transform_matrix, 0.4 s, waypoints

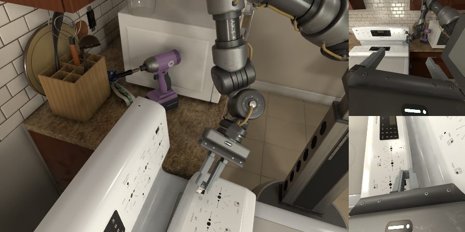R 444 -508 104, 75 -23 -62, 1 -93 36, 14. L 379 68 362, 3 -98 -18, -97 1 -23, 110. Camera 771 -491 621, -69 -21 -69, -32 95 3
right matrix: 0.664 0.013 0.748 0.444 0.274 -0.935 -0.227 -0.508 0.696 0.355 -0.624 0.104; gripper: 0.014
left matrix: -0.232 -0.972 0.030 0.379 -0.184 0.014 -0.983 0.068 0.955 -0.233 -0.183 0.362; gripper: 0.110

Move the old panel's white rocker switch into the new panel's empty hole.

right matrix: 0.690 -0.022 0.724 0.428 0.200 -0.955 -0.220 -0.494 0.696 0.297 -0.654 0.096; gripper: 0.000
left matrix: -0.231 -0.972 0.030 0.380 -0.184 0.014 -0.983 0.069 0.955 -0.233 -0.183 0.362
